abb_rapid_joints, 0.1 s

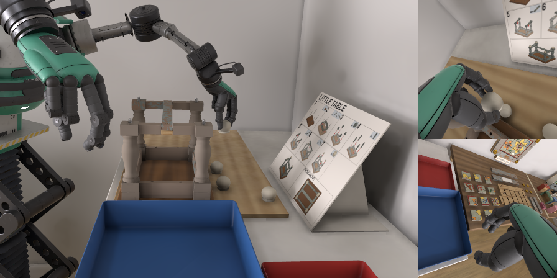R joints 99 79 -71 99 71 -81 38, 535 -440 307, 1 1 -100, 94 -33 1, 42, tips 16 19 124, 24 75 126, 7 75 126, -10 40 66, -21 39 60. L joints 118 29 -119 82 78 -92 120, 600 225 181, 1 -1 -100, -34 -94 0, 32, tips 16 -21 125, 21 -69 126, 3 -68 126, -10 -40 66, -22 -39 60. Torso joints 237. Base. Camera 833 -912 459, -23 93 -27, 97 25 4
T_ROB_R: MoveAbsJ [99.1,78.8,-70.8,99.0,70.6,-80.6,38.3], vmax, fine, tool0;
T_ROB_R: g_MoveTo 41.8;
T_ROB_R: Set_thumb [15.5,18.6,124.2];
T_ROB_R: Set_index [23.7,75.4,125.8];
T_ROB_R: Set_middle [6.7,75.4,125.7];
T_ROB_R: Set_ring [-9.6,40.2,66.2];
T_ROB_R: Set_little [-21.1,39.0,59.6];
T_ROB_L: MoveAbsJ [117.9,29.1,-119.2,82.0,77.7,-91.8,120.3], vmax, fine, tool0;
T_ROB_L: g_MoveTo 32.4;
T_ROB_L: Set_thumb [16.2,-20.9,125.5];
T_ROB_L: Set_index [20.8,-68.9,125.6];
T_ROB_L: Set_middle [3.5,-67.8,125.9];
T_ROB_L: Set_ring [-9.8,-40.1,66.0];
T_ROB_L: Set_little [-21.6,-39.2,59.6];
Set_torso [236.5];
Set_base [0.0,0.0,0.0];

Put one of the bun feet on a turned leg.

T_ROB_R: MoveAbsJ [99.0,78.8,-70.9,99.0,70.5,-80.5,38.4], vmax, fine, tool0;
T_ROB_R: g_MoveTo 42.2;
T_ROB_R: Set_thumb [15.6,18.6,124.2];
T_ROB_R: Set_index [23.7,75.2,125.8];
T_ROB_R: Set_middle [6.7,75.3,125.7];
T_ROB_R: Set_ring [-9.6,40.2,66.3];
T_ROB_R: Set_little [-20.7,39.0,59.5];
T_ROB_L: MoveAbsJ [122.0,28.9,-115.8,86.4,79.8,-96.1,118.4], vmax, fine, tool0;
T_ROB_L: g_MoveTo 17.8;
T_ROB_L: Set_thumb [16.5,-36.3,122.4];
T_ROB_L: Set_index [20.3,-57.7,122.7];
T_ROB_L: Set_middle [4.0,-62.7,124.4];
T_ROB_L: Set_ring [-9.6,-40.2,66.6];
T_ROB_L: Set_little [-20.5,-39.2,59.6];
